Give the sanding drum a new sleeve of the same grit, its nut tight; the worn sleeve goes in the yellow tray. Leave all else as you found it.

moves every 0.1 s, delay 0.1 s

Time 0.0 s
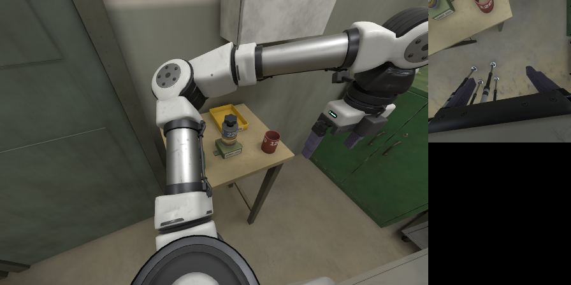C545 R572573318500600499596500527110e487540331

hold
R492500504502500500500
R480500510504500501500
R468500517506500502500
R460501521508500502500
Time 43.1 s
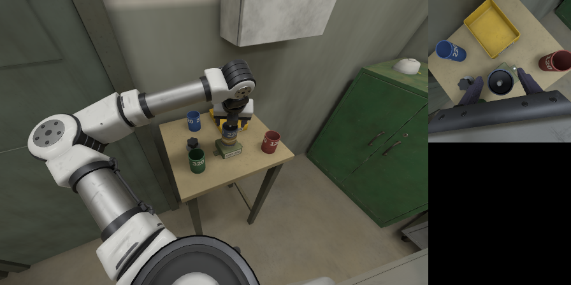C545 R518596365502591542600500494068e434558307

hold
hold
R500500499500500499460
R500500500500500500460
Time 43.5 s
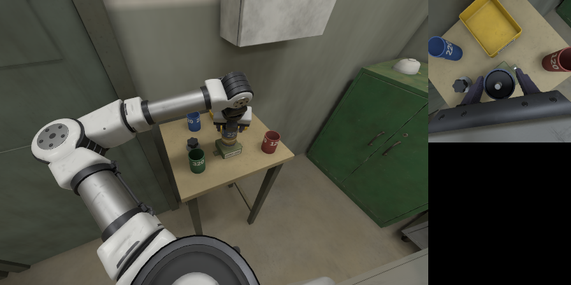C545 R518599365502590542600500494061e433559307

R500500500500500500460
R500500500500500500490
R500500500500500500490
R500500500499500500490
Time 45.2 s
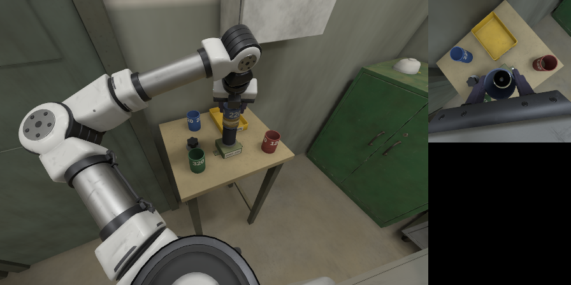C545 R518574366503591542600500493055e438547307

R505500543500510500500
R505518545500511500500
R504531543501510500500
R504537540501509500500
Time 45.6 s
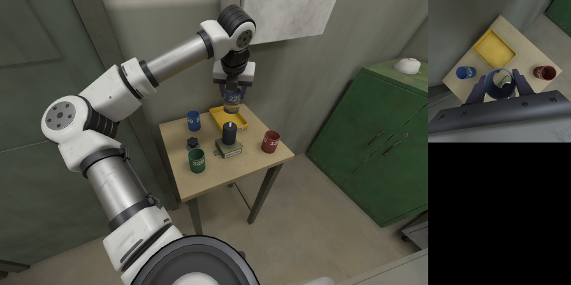C545 R520576384509591540598500478055e443552314

R504539537501509500500
R504539535501509500500
R503534530501508500500
R502527524501506500500e507520509
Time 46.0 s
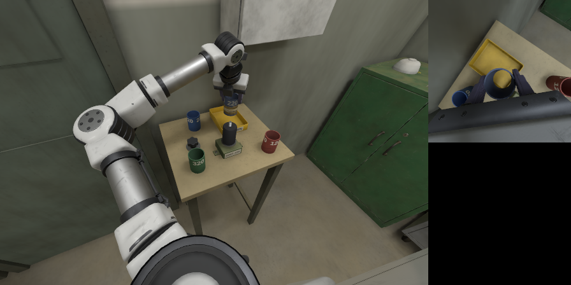C545 R521592399514591539594500466055e447562320

R502515513
hold
R500500500
hold
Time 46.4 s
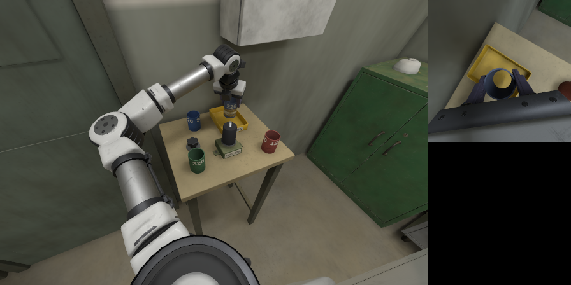C545 R522597404516591539592500462055e448565321

hold
hold
R500514501
R501527502
R501530502
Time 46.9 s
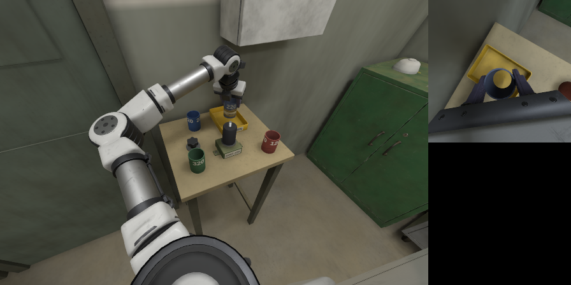C545 R522601404516591539593500462055e447568321

R500524501
R500517500
R500511500
R500505500
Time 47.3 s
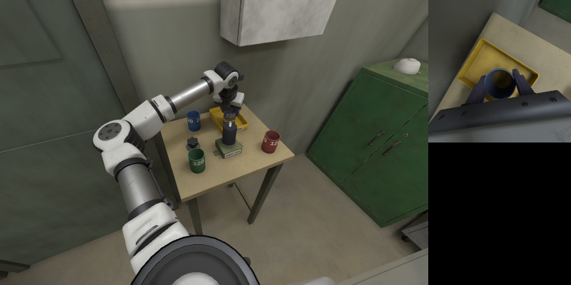C545 R522610404516591539592500462055e447571321

hold
hold
R500503500500500500517
hold
hold
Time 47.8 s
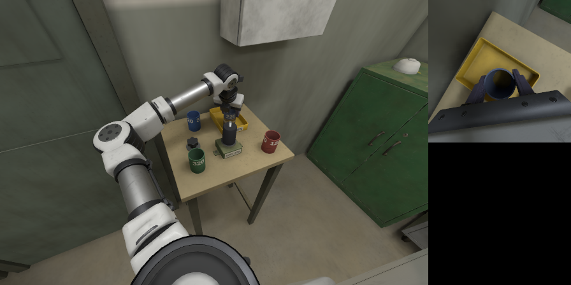C545 R522611404517590539593500462055e447572321

hold
hold
hold
R499493500
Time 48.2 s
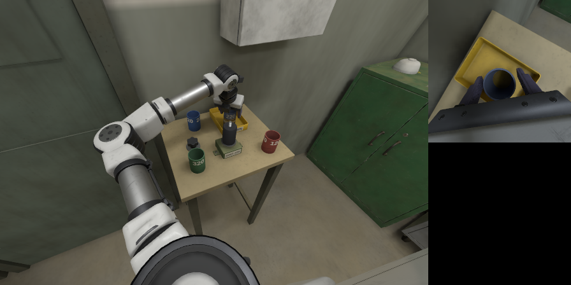C545 R522611404516591539593500462072e447572321

R499482500
R495473499500498500508
R488470498499495500500
R477476497499490500500
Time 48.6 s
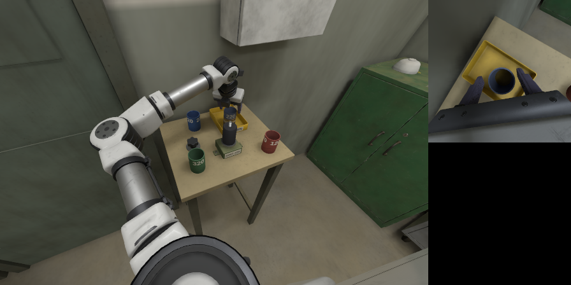C545 R520602404515591539594500465072e446567320

R468488495499487500500e487493489
R463498494499485501500e484499487
R461501495499484500500
R462501494499483500500
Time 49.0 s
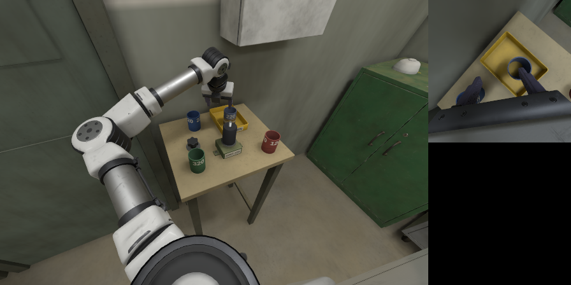C545 R505599402506591540599500486080e440565315

R461501494500483500500
R461501494500484501500
R462501494501484500500
R466500495501486500500
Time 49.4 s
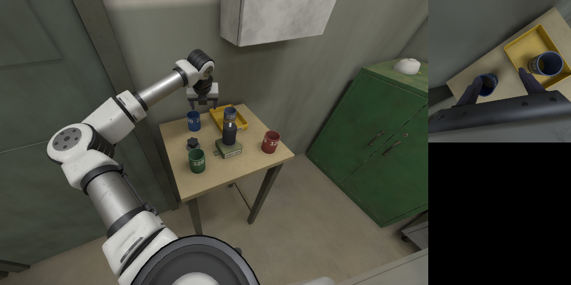C545 R489599399496591541599500510080e433564308

R472500496501488500500
R482500497500492500500
R492501499
hold
